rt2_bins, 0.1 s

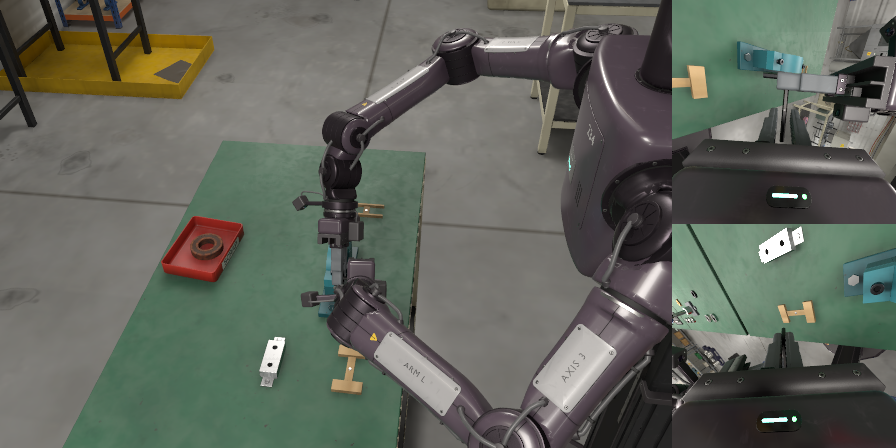R 516 -47 177, -4 57 -82, -22 -80 -55, 5. L 470 -35 190, 9 -81 -58, 4 -58 81, 18. Base. Camera 354 808 1076, 14 -74 -66, -99 -15 -4

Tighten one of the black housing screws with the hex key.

0 128 128 128 128 128 128 255 128 128 128 128 128 128 214 128 128 128
